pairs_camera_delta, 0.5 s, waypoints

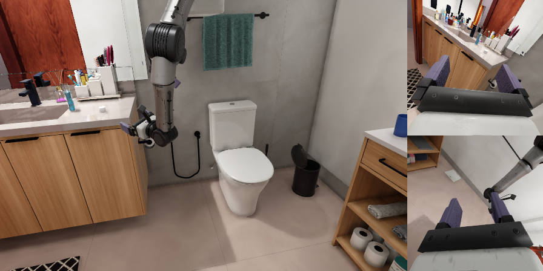R -146 -262 1063, 57 56 -60, -46 -38 -80, 60. L -287 -64 926, -83 -35 44, 56 -55 61, 94. Base. Camera 1385, -3 -90 -44

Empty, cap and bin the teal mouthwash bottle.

R: position x=+29 y=+47 z=+66 rotation rx=-0.3 ry=-42.2 rz=+18.6 | L: position x=+91 y=+31 z=-6 rotation rx=-15.7 ry=+18.7 rz=+9.9
